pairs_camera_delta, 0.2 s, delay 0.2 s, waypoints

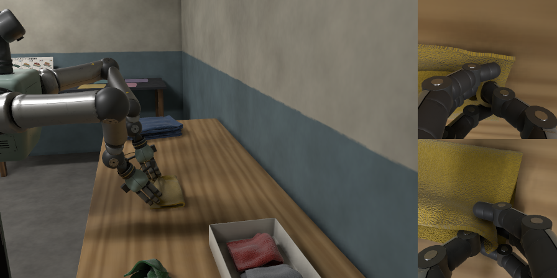R -202 223 1463, 55 68 48, 42 27 -87, 0, tips 0 -5 145, 23 -4 143, 0 12 148, -23 -3 143. L -236 159 1680, 33 88 33, -19 -28 94, 0, tips 0 3 144, 23 3 144, 0 -14 148, -23 3 144. Base. Camera 674, 0 -96 -29

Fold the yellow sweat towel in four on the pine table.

R: position x=-2 y=+0 z=+0 thumb thumb_x=+0 thumb_y=+9 thumb_z=-4 index index_x=+0 index_y=+3 index_z=+2 middle middle_x=+0 middle_y=-12 middle_z=-4 ring ring_x=+0 ring_y=+3 ring_z=+2 | L: position x=-2 y=+0 z=+0 thumb thumb_x=+0 thumb_y=-9 thumb_z=-5 index index_x=+0 index_y=-2 index_z=+1 middle middle_x=+0 middle_y=+13 middle_z=-4 ring ring_x=+0 ring_y=-2 ring_z=+0 | base forward=+0 left=+0 turn_left=+0.0
